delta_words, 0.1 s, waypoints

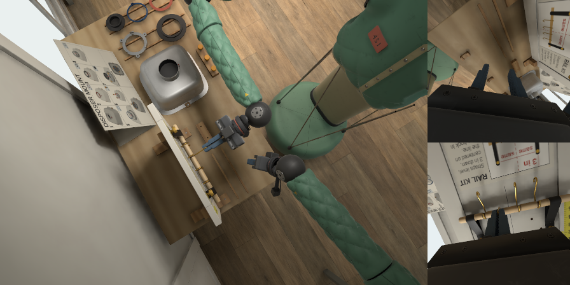R -33 967 137, -83 26 -49, 51 -1 -86, 3. L 148 1053 89, -38 91 16, -90 -40 18, 42. Base. Camera 1261, -1 99 16, 100 1 0

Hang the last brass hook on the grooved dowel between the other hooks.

R left 3 down 14 near 2 tipnear 7 tipleft 12 close 3 L right 0 tipaway 0 B500500500
